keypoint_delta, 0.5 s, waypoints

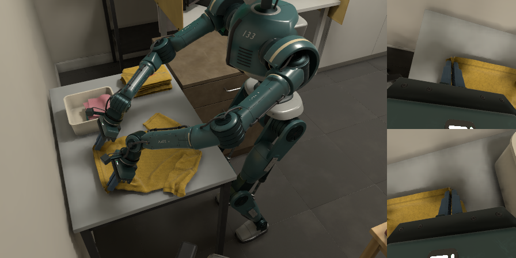R -370 952 931, -51 84 -21, -38 -1 92, 4. L -286 951 740, -51 83 -20, -37 -1 93, 5. Base. Camera 988, 0 68 73, 100 0 0

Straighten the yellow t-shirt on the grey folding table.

R489522495480485497483485489 L488524496483484487480484496 B500500500
